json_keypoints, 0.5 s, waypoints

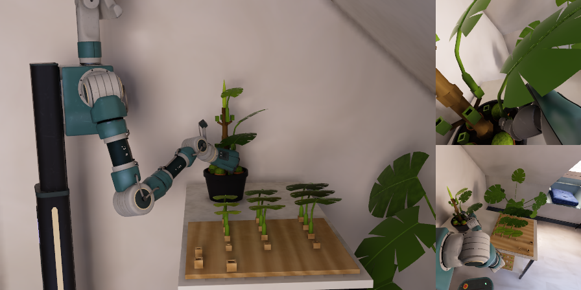R 543 28 145, 38 73 -57, 89 -46 0, 1, tips 16 35 124, 16 57 126, 7 45 62, -10 43 56, -22 42 51. Base. Camera -196 -1810 594, 35 92 -19, 93 -35 -2
{"arm": {"points": [497.1, -59.8, 213.5, 533.2, 32.6, 145.2, 552.0, 22.8, 145.2], "thumb": [15.8, 35.1, 124.1], "index": [16.1, 57.2, 125.5], "middle": [6.9, 45.4, 62.4], "ring": [-9.9, 43.0, 55.9], "little": [-21.8, 41.8, 51.0]}, "base": [0.0, 0.0, 0.000]}

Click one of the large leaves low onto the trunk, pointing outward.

{"arm": {"points": [496.5, -58.9, 203.0, 532.8, 32.9, 134.1, 550.5, 23.6, 133.9], "thumb": [15.8, 57.1, 116.1], "index": [20.1, 34.2, 115.5], "ring": [-10.1, 43.3, 55.8], "little": [-21.4, 41.8, 51.0]}, "base": [0.0, 0.1, 0.000]}
